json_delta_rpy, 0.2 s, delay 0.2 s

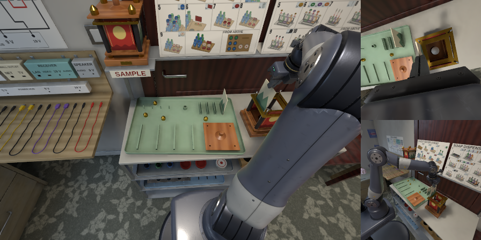R 509 -258 278, 34 1 -94, 3 -100 0, 2. Base. Camera 16 148 691, 62 -3 -78, -6 -100 0

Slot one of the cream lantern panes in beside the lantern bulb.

{"arm": {"position": {"x": 0.3, "y": 0.8, "z": -26.4}, "grip": 0.00}}
